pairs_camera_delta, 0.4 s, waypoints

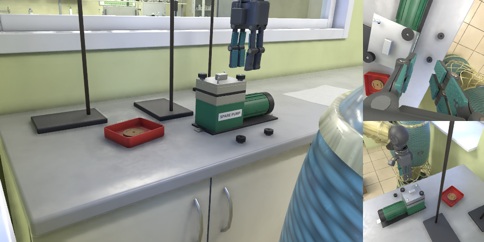R 165 -155 808, -3 94 33, 64 27 -71, 38. Camera 320, 2 -95 -32

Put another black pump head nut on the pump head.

position x=-3 y=+59 z=-26 rotation rx=+1.1 ry=-47.1 rz=-16.5
